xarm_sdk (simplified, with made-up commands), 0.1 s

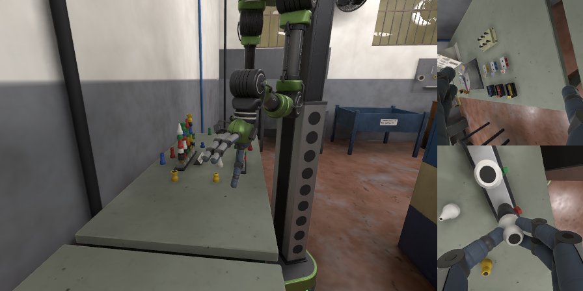R 189 -11 140, -12 8 -99, -82 55 14, 11, tips 0 -14 145, 12 15 147, -12 14 146. L 405 524 242, 52 49 -70, -51 -47 -72, 126, tips 0 75 145, 12 -74 147, -12 -74 147. Base. Camera 524 1011 462, -20 -93 -29, -98 21 0
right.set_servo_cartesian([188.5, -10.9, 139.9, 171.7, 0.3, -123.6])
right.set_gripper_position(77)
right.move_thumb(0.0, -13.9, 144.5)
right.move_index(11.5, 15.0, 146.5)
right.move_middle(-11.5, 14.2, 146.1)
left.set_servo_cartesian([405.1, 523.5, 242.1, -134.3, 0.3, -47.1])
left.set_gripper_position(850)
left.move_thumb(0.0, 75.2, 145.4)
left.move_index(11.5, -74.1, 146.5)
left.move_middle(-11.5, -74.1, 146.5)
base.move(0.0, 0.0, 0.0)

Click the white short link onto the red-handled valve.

right.set_servo_cartesian([188.0, -10.1, 137.8, 171.5, 0.3, -123.7])
right.set_gripper_position(0)
right.move_thumb(0.0, 8.2, 133.5)
right.move_index(11.5, -5.8, 137.6)
right.move_middle(-11.5, -4.6, 137.3)
left.set_servo_cartesian([405.1, 523.5, 242.0, -134.3, 0.3, -47.1])
base.move(0.2, 0.1, 0.0)
